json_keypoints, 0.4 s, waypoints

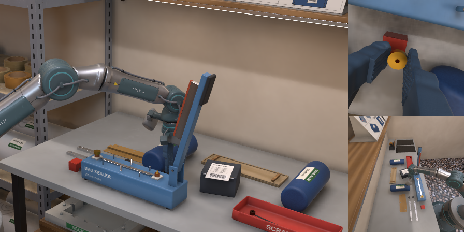R 478 -543 61, 0 0 -100, 32 95 0, 22. Base. Camera -1102 -1032 854, 90 28 -34, 31 -95 4
{"arm": {"points": [478.0, -542.7, 181.3, 471.5, -562.5, 61.3, 484.9, -522.8, 61.3]}, "base": [0.0, 0.0, 0.000]}

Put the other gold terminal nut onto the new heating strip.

{"arm": {"points": [443.0, -513.1, 236.7, 436.0, -520.2, 116.7, 450.1, -506.0, 116.7]}, "base": [-0.1, 0.3, 0.000]}
